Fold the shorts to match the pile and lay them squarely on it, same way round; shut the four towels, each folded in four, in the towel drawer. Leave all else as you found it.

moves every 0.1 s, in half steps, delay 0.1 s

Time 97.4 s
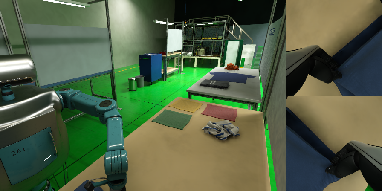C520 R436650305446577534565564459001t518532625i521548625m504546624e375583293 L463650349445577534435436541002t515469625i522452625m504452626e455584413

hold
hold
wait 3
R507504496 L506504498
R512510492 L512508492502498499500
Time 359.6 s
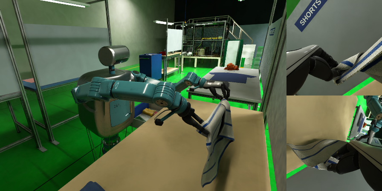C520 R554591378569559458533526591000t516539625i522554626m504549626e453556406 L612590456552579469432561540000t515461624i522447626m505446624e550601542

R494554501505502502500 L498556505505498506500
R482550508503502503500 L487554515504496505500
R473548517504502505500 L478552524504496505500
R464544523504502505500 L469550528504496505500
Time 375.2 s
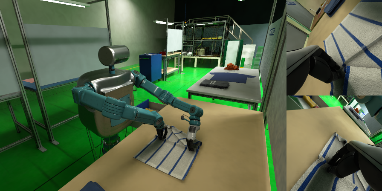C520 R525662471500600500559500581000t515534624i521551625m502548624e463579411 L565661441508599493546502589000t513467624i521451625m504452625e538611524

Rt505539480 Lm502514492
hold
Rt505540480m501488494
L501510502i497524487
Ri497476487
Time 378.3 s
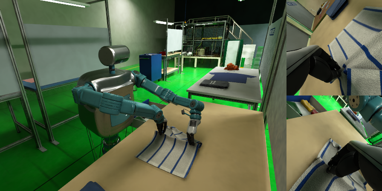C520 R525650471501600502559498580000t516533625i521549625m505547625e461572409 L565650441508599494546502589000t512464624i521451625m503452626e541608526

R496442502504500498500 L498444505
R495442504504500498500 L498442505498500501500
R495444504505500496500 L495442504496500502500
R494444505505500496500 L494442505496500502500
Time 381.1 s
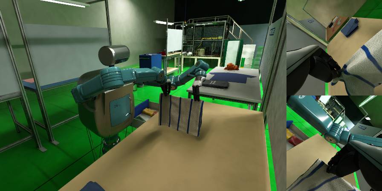C520 R536593498516597521557474578000t516534625i521550625m505547625e463547421 L577593468502598478547519586000t512464624i521451625m503452626e553589544

hold
hold
hold
hold
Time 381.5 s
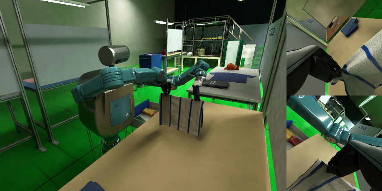C520 R536593498516597521557474578000t516534625i521550625m505547625e463547421 L577593468502598478547519586000t512464624i521451625m503452626e553588544

hold
hold
hold
hold
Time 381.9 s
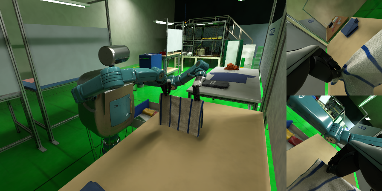C520 R536593498516597521557474578000t516534625i521550625m505547625e463547421 L577593468502598478547519586000t512464624i521451625m503452626e553588544

hold
hold
hold
hold
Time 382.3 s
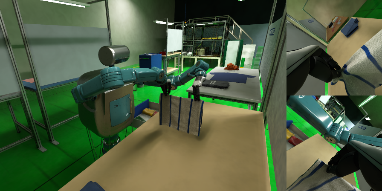C520 R536593498516597521557474578000t516534625i521550625m505547625e463547421 L577593468502598478547519586000t512464624i521451625m503452626e553588544

hold
hold
hold
hold
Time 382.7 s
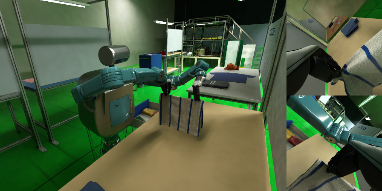C520 R536593498516597521557474578000t516534625i521550625m505547625e463547421 L577593468502598478547519586000t512464624i521451625m503452626e553588544

hold
hold
hold
hold
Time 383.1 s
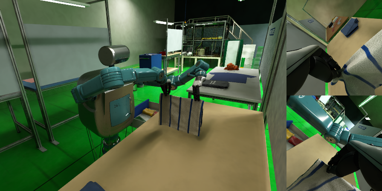C520 R536593498516597521557474578000t516534625i521550625m505547625e463547421 L577593468502598478547519586000t512464624i521451625m503452626e553588544

hold
hold
hold
hold
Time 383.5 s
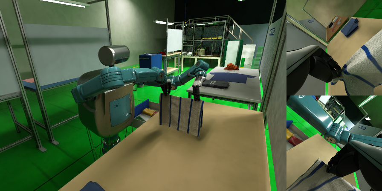C520 R536593498516597521557474578000t516534625i521550625m505547625e463547421 L577593468502598478547519586000t512464624i521451625m503452626e553588544

hold
hold
hold
hold
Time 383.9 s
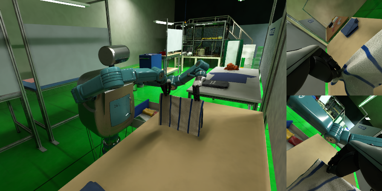C520 R536593498516597521557474578000t516534625i521550625m505547625e463547421 L577593468502598478547519586000t512464624i521451625m503452626e553588544

hold
hold
R500502500 L500502500
R500510500 L497510499
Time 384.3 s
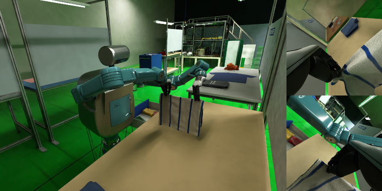C520 R536593498516597521557474578000t516534625i521550625m505547625e463547421 L577593468502598478547519586000t512464624i521451625m503452626e553588544

R497518499502500499500 L497518499
R497524499504500498500 L499524498502500499500
R498528496504500498500 L498528496
R497532495505500497500 L496532495504500498500
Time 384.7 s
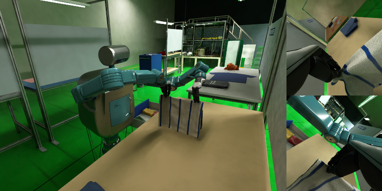C520 R536596498516596522557473577000t516534625i521550625m505547625e463549420 L576596468502598479547518586000t512464624i521451625m503452626e553591545

R495536494505500497500 L496534495
R491538491505500497500 L492536493503500497500
R490540489503500497500 L490540487505500496500
R486540484503500497500 L485540483505498497500
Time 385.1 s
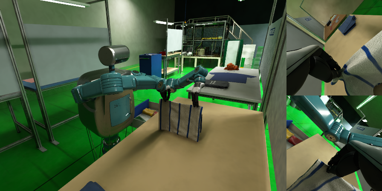C520 R535605496518595526557468576000t516534625i521550625m505547625e462554416 L575605467504598481547515587000t512464624i521451625m503452626e552596545

R482542480505500497500 L481540478505498497500
R478540473505500497500 L478538473505500496500
R477540469503500497500e477520469 L477540469505500496500
R474538468503500497500e477512473 L476538467505500496500
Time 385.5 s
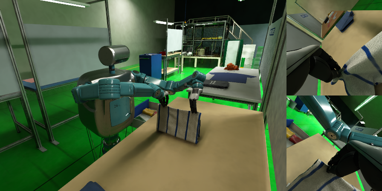C520 R532612492520594528556465575000t516534625i521550625m505548625e460558412 L572612463506599485547511588000t512464624i521451625m503452626e551599544

R474538468505500497500e476520472 L474536468
R473536466505500497500e471528467 L473534466504498498500
R472534464e468538464 L473532466505498497500
R472534464504500498500e466546465 L472534464505500496500e493506479
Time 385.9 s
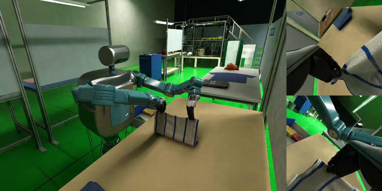C520 R526620485523592531555461574000t516534625i521550626m505548625e454562405 L567620456508599488547507588000t512464624i521451625m503452626e549602540

R473534466505500497500 L475536465505500496500
R473536466505500496500 L475536465505498496500
R473538466503500497500 L473536466505498496500
R474538468504500498500 L473536466505500496500
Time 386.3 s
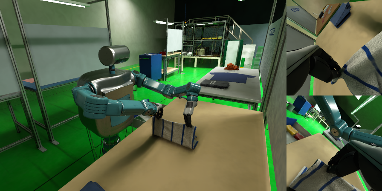C520 R521627478525591534554458573000t516534625i521550626m505548625e446572398 L561628449511599492546502589000t512464624i521451625m503452626e547604535

R474538468505498497500 L474536468505500496500
R473536466505500496500 L474536468505500496500
R473536466505500496500e447564485 L473536466505498496500
R473536466e447564489 L473534466505498496500
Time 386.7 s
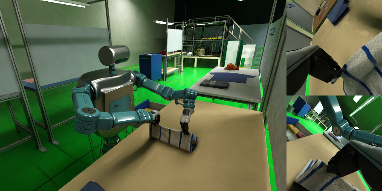C520 R515635471527589537553454572000t516534625i522550626m505548625e437585393 L556635442514599495546498589000t512464624i521451625m503452626e543606529

R474536463504500498500e446560494 L473534466503500497500
R474534463505500497500e447550496 L472534464503500497500
R473534466505500497500e449544499 L472532464505498496500
R471532465505500496500 L471532465505498496500
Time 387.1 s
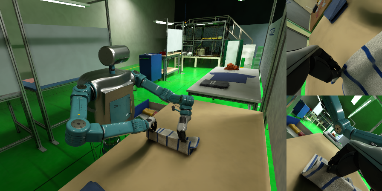C520 R510643464529587540552451570000t516534625i522550626m505548625e426597391 L550643434517599498545494589000t512464624i521451625m503452626e539608523

R470530463505500496500 L472528462505500496500
R471528461 L470528463504500494500
R471526461504500498500 L469524461502500495500
R470524463504500498500 L470524463503498497500e474488463
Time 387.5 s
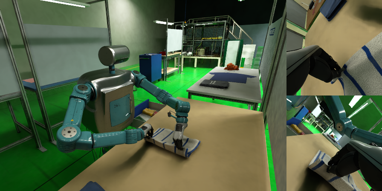C520 R504649456531585542551448568000t516534625i522550626m505548625e415604392 L544649427520598502544489589000t512464624i521451625m503452626e534607515

R471524465504500498500 L472520462503498497500e477478464
R473520466 L475518465502500495500e478476466
R477518469502500499500 L474518468e476480467
R478514471501500497500 L476514472501500497500e478480471
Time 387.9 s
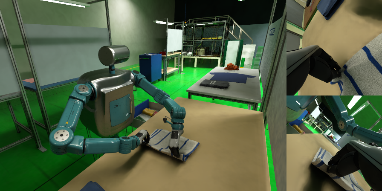C520 R498654448532584544550445567000t516534625i522550626m505548625e407607393 L538654419523597504543486589000t512464624i521451625m503452626e528604507

R478512473502500499500 L479512474501498497500e477482469
R482510475502500499500 L482510475501498497500e472484469
R484508479502500499500 L483508477501500497500e469484470
R485508483502500499500 L484508481e470486474
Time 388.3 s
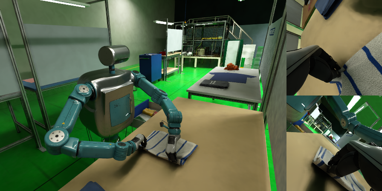C520 R493656443533583545549444567000t516534625i522550626m505548625e402608393 L534656413525597505542484589000t512464624i521451625m503452626e523600501

R489508485 L489506485e474490477
R494504492 L494502492e484494485
R497500497 Le497496495
hold
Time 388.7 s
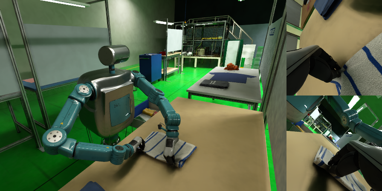C520 R491658440533582546549443566000t516534625i522550626m505548625e400608393 L531658410525597506542484589000t512464624i521451625m503452626e518598497

R500500500 L500500500502500499500
hold
hold
hold
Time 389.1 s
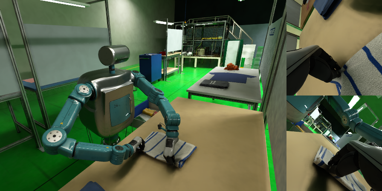C520 R491658440533582546549443566000t516534625i522550626m505548625e399608393 L531657410526596506542483589000t512464624i521451625m503452626e517597496

hold
Re497510503
Re492522510
Re490532516
Re490536520
